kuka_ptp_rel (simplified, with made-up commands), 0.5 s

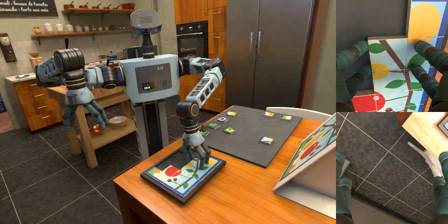R joints 125 69 -109 98 -75 103 144, 451 -362 261, 0 0 -100, 43 91 0, 112, tips 19 -66 131, 19 66 131, -19 66 131, -19 -66 131. L joints 95 5 -114 69 -86 70 88, 543 12 40, 13 6 -99, 90 41 14, 55, tips 19 35 130, 19 -37 131, -19 -36 131, -19 35 131. Torso joints 637. Base. Camera 1146 -302 526, -88 31 -36, 36 93 -9

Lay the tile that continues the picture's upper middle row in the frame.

R: PTP_REL {A1 0.04, A2 0.08, A3 0.01, A4 0.08, A5 -0.01, A6 0.02, A7 0.02}
L: PTP_REL {A1 2.53, A2 1.39, A3 1.12, A4 2.87, A5 0.95, A6 1.90, A7 0.31}
L: GRIP(58.2)
L: SET_thumb({thumb_x 0.0, thumb_y 2.1, thumb_z 1.0})
L: SET_index({index_x 0.0, index_y -2.4, index_z 0.0})
L: SET_middle({middle_x 0.0, middle_y -2.1, middle_z 0.0})
L: SET_ring({ring_x 0.0, ring_y 2.2, ring_z 0.0})
